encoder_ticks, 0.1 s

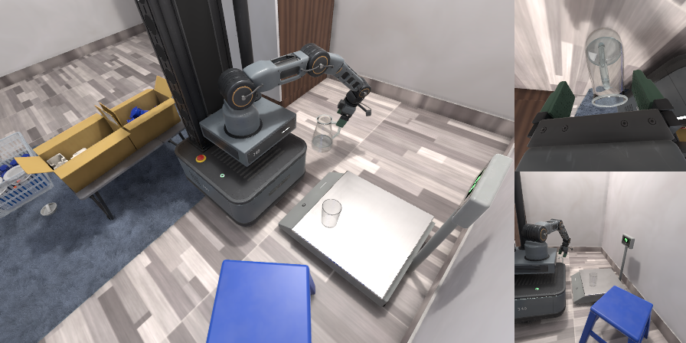R joints -69 80 53 13 62 32, 224 513 206, -30 -16 -94, 50 -87 -1, 94. Torso joints 8. Camera 742 -488 1044, -53 41 -74, 70 70 -11
1263,2960,2654,2193,2753,2407,94,8

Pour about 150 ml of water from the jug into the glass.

1264,2958,2661,2194,2749,2405,94,8
